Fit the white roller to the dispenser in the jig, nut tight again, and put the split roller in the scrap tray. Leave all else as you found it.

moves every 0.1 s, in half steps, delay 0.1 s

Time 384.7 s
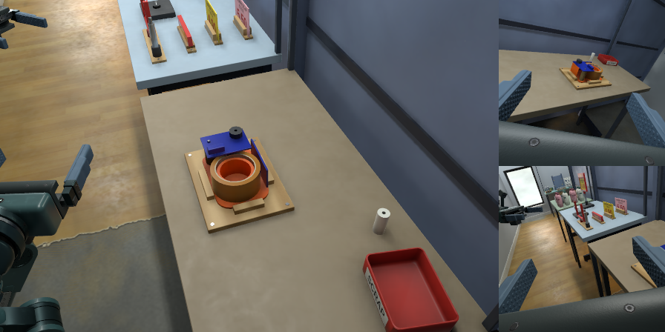C544 R428591353498507600600499502110e373631277 L380597455595507469469491405110e280648457

hold
B503498497
B511492491
B522485482
B531477473
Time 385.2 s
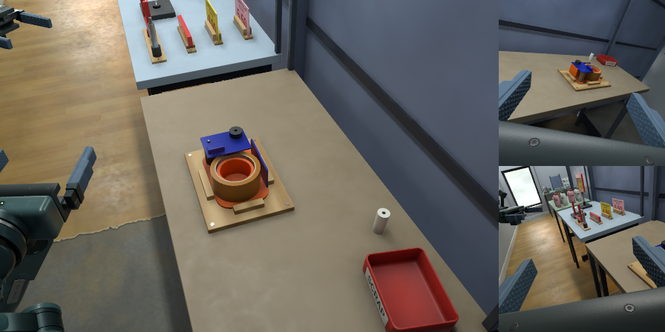C544 R433590350501507600600499499110e376631275 L388597453594507466467491406110e288648458

B538472466
B543468462
B546466460
B545466461
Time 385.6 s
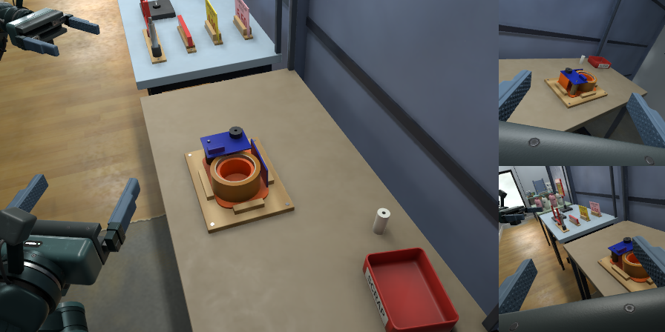C544 R451591336511507599599499489110e384631269 L415597444590507457458491410110e311648458

B542469463
B536474468
B528480475
B519486483
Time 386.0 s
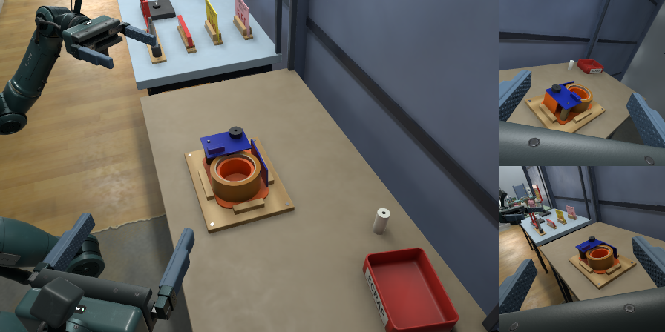C544 R468591320521507597598500479110e396631259 L445597430585507448448491415110e345648456

B509494492
hold
hold
hold
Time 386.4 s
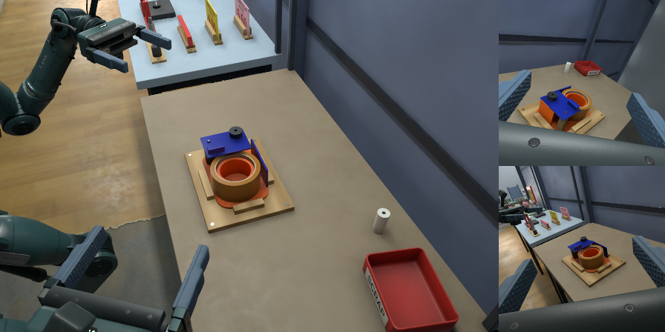C544 R471590316523507597597499477110e399631256 L450597427584507446446491416110e354648454

hold
hold
hold
L502500499
L505502495500502502500
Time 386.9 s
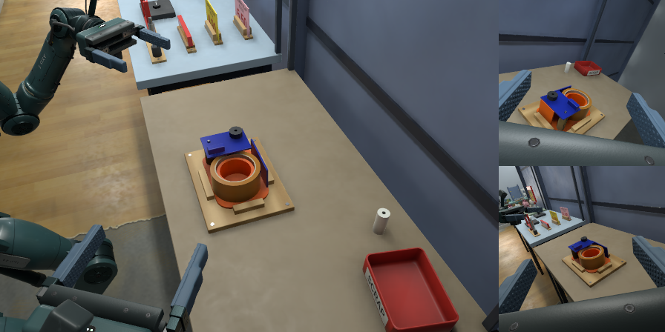C544 R471591316524507597597499476110e398631256 L450597427584507446446491416110e353648454

L511502488498506501500
L517504479497510503500
L523506470499514506500
L529508462498518508500e549494503
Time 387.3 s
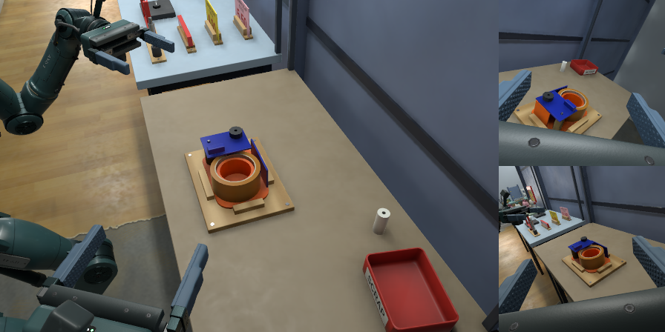C544 R471591316524507597597499476110e398631256 L452598425581508442443489418110e357648455

L534508452500522508500e559492501
L534508442502526511500e565488503
L536512434503528513500e569480506
L535514428507530514500
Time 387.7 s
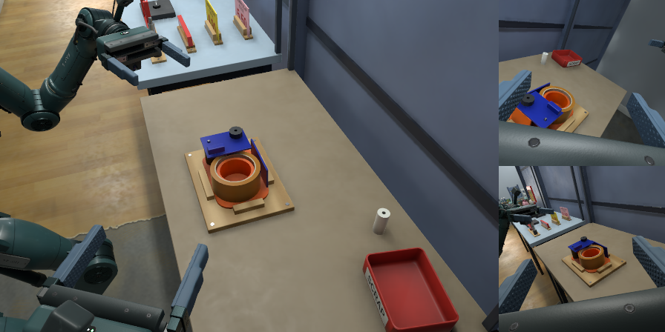C544 R471591316524507597597499476110e398631256 L459600414570513430431485429110e369646456

L532516423513532515500
L529520418517532516500e583460507
L525524418521532517500e583452507
L522530423527532518500e581444504
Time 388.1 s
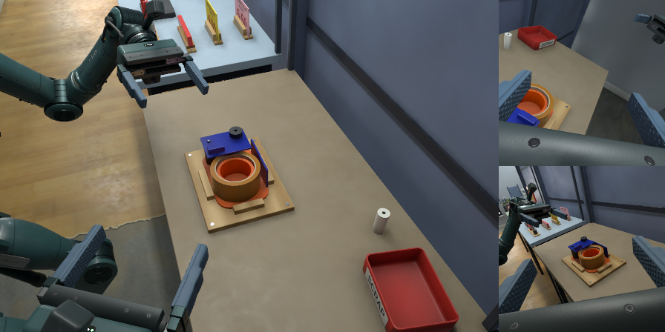C544 R471591316524507597597499476110e398631256 L467603397549526417418481446110e386639457

L518534430531530517500e582434502
L517538442535528518500e576428501
L516542458539524519500e572422500
L516544475543518518500e566416499
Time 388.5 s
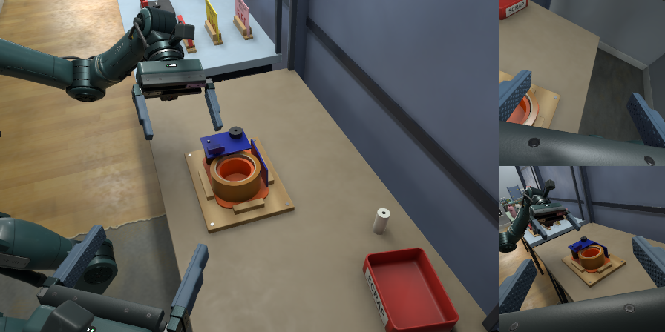C544 R471591316524507597597499476110e398631256 L471611382523551417410479462110e404625457

L518542494545514517500e558414497
L522536513548510515500e551410493
L526530531548504513500e543410491
L528522546547500511500e535412492
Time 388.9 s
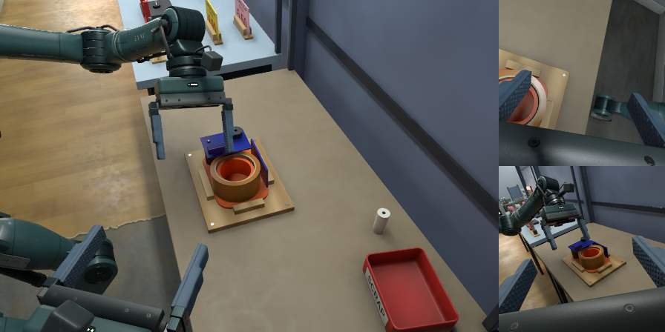C544 R471591316524507597597499476110e398631256 L475621380505578438408479466110e417606456

L530512556543496508500e527418492
L530500564541492507500e521418490
L530490566540488505500e515424489
L528482566536488504500e509432490
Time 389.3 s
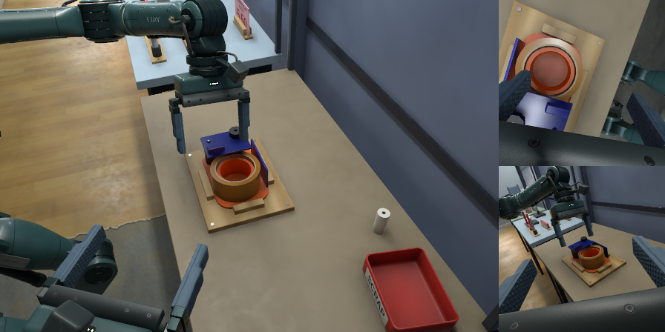C544 R471591316524507597597499476110e398631256 L482624394500596471411486456110e424583454

L524478563530488503500e507442487
L519474558524488501500e502446492
L515476549521490499500e501458494
L512480538516492500500e499470494
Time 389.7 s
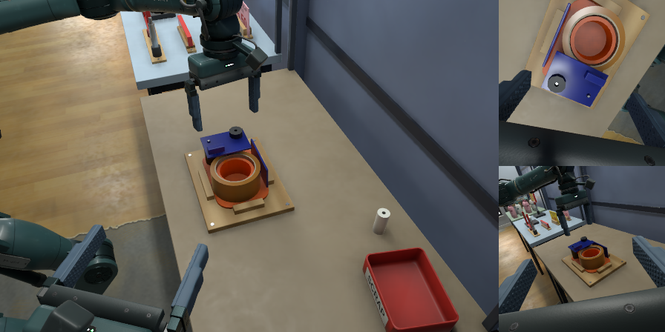C544 R471590316524507597597499476110e398631256 L488619408500600493416496446110e425572452

L508486527510494500500e499478496
L505490515506496499500
hold
hold
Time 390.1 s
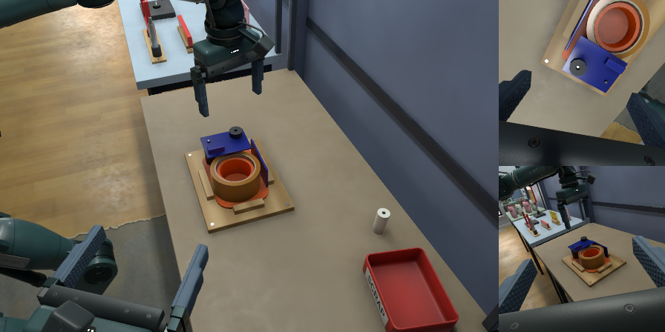C544 R471591316524507597597499476110e398631256 L489616412500600500418500443110e425569451

hold
L502510500500514500460
L502520500500528500460
L504526501500534500460
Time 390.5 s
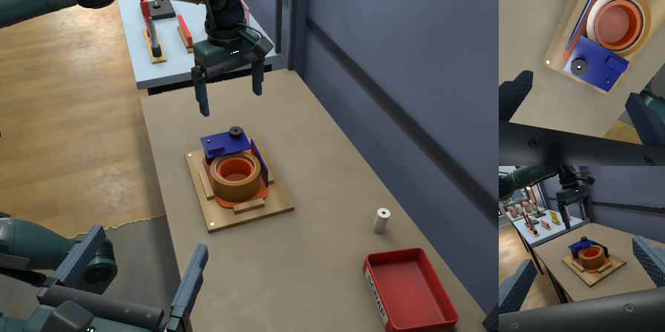C544 R471591316524507597597499476110e398631256 L489617413500600500414500449102e425569451

L503526503500536500460
L503526503500538500460
L504526501500538500462
L502528500500538500500
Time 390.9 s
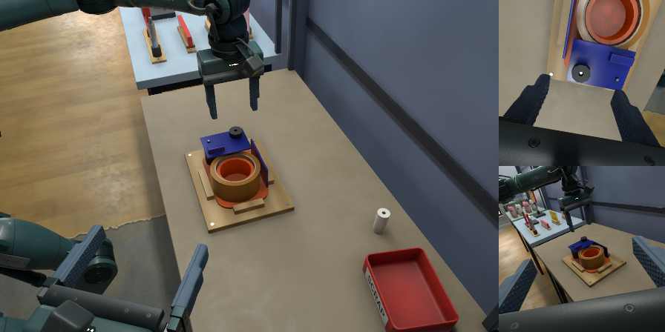C544 R471591316524507597597499476110e398631256 L490624413500600500402500478062e425573451

L502528500500536500500
L502526500500528500500
L502526500500518500500
L502528500500510500500
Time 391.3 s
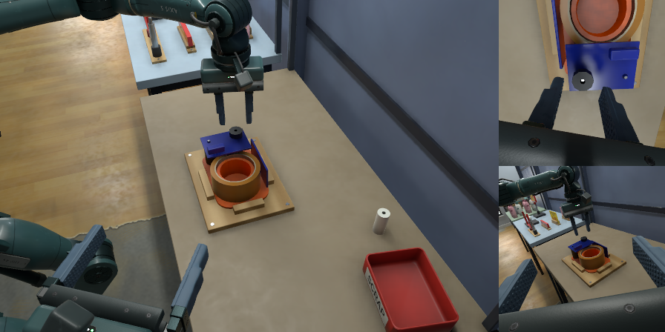C544 R471591316524507597597499476110e398631256 L490629413499600500400499499042e426575451

L502530500
L500530500
L500528500
L500518500
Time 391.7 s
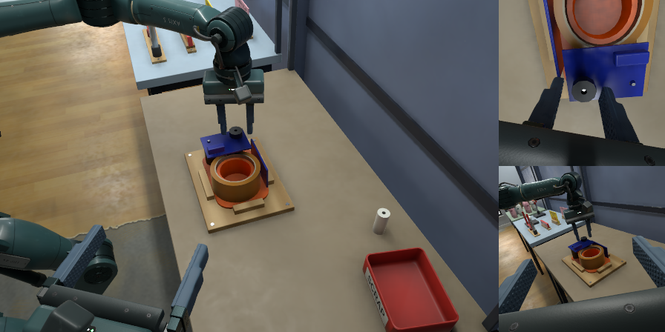C544 R471591316524507597597499476110e398631256 L490636413499600500400499502042e426579451

hold
hold
L500500500500500500460
L500500500500500500460
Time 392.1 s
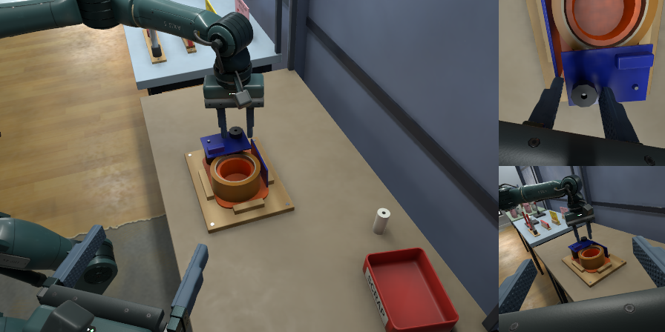C544 R471591316524507597597499476110e398631256 L490637413499600500400499502042e426579451

L500500500500500500462
hold
hold
hold
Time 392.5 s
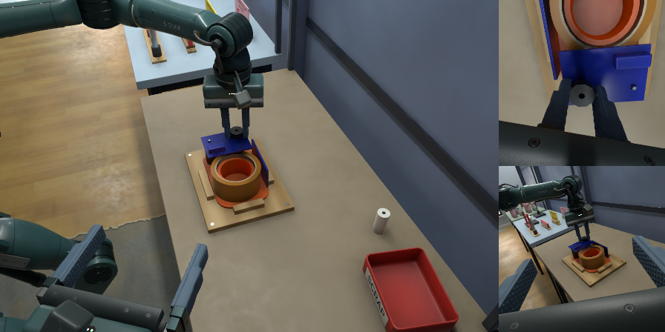C544 R471591316524507597597499476110e398631256 L490637413499600500400499502026e426579451

L502500500500494500500
L502500500500466500500
L502500500500434500500
L502500500500410500500
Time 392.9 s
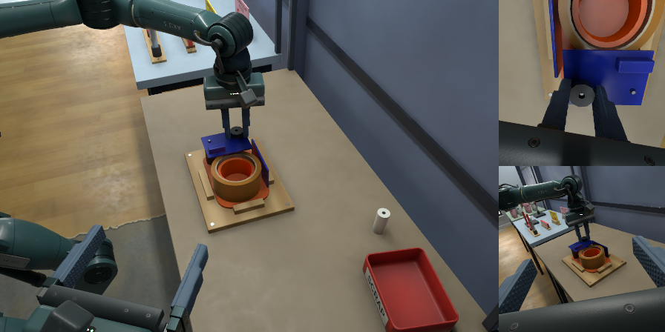C544 R471591316524507597597499476110e398631256 L490637413499600500401499485026e426579451

L502500500500398500500
L502500500500396500500
L502500500500396500500
L500500500500394500500
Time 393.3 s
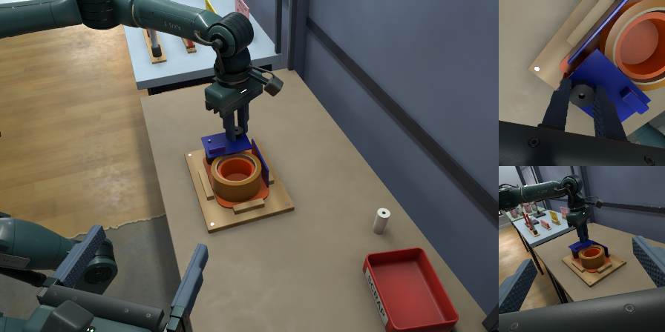C544 R471591316524507597597499476110e398631256 L490637413499600500439499421025e426579451

L500500500498394500500
L500500500498394500500
L502498500498394500500
L502498500500394500500
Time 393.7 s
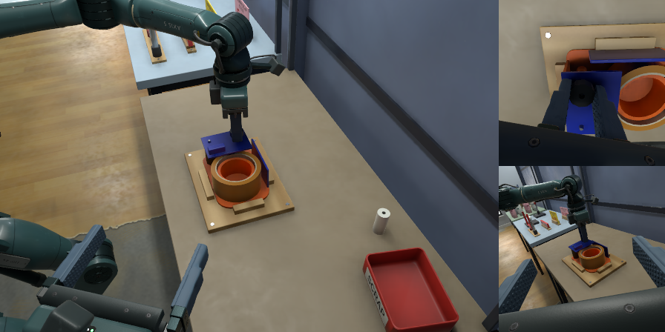C544 R471591316524507597597499476110e398631256 L490637413499600500514500401025e426580451

L502498500500394500500
L500498500498396500500
L500498498498394500500
L502498499498394500500
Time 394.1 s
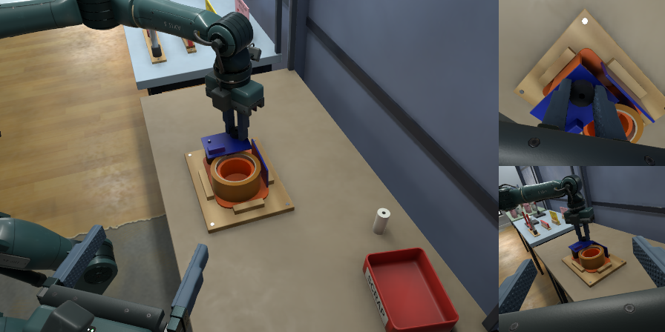C544 R471591316524507597597499476110e398631256 L490637413499600500581501441025e426580451

L502498500500394500500
L502498500500394500500
L502498500500396500500
L502500500500406498500
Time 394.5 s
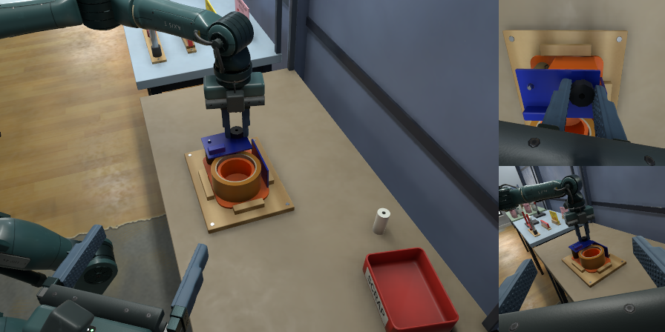C544 R471591316524507597597499476110e398631256 L490637413499600500598501517025e426580451

L502500500500422498514
L502500500500452500500
hold
hold
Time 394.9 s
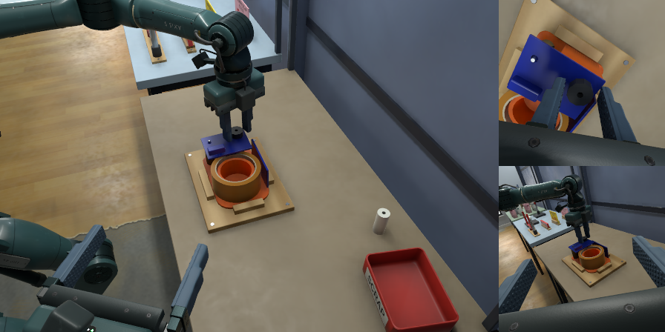C544 R471591316524507597597499476110e398631256 L491637413499600500579501561039e426580451

L498500500500506498500
L500500500500536498500
L500500500500568500500
L500500500500592500500
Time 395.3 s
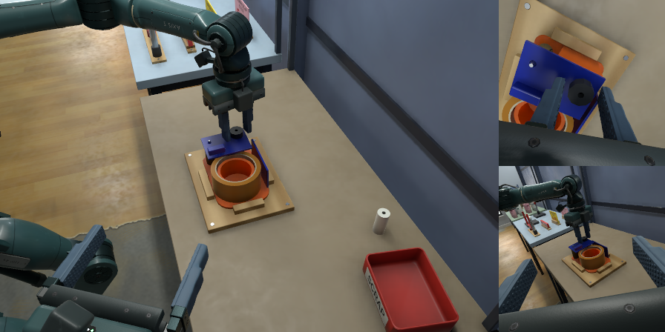C544 R471591316524507597597499476110e398631256 L490637413500600500589500545039e425580451

L500500500500604500500
L500500500500610500500
L500500500500610500500
L500500500500610498500
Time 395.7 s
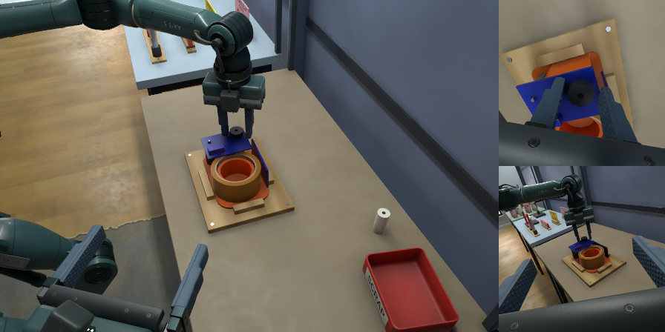C544 R471591316524507597597499476110e398631256 L490637413499600500595501468039e426580451

L500500500500610498500
L500500500500610500500
L500500500500610500500
L500500500500610498500
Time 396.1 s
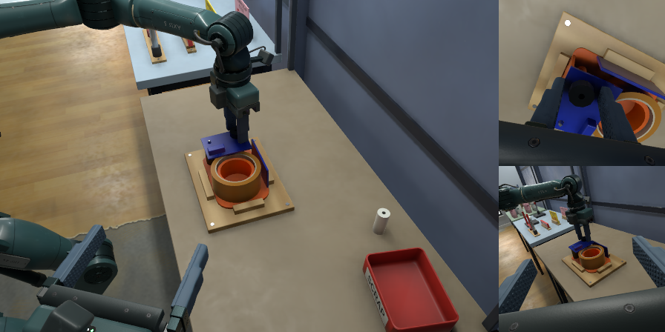C544 R471591316524507597597499476110e398631256 L490637413499600500540500408039e426580451

L500500500500610498500
L500500500500610500500
L500500500500612500500
L500500500500612500500
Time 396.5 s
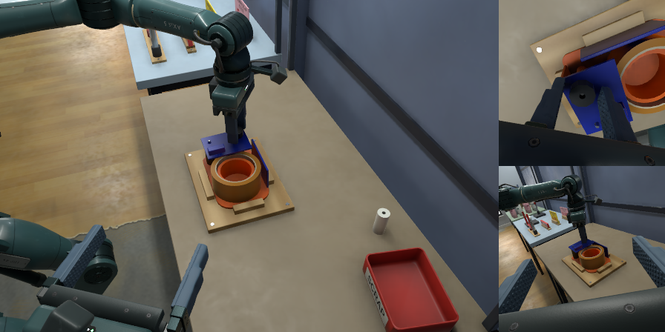C544 R471591316524507597597499476110e398631256 L490637413499600500459499409039e426580451

L500500500500610498500
L500500500500610498500
L500500500500610500500
L502500500500610500500
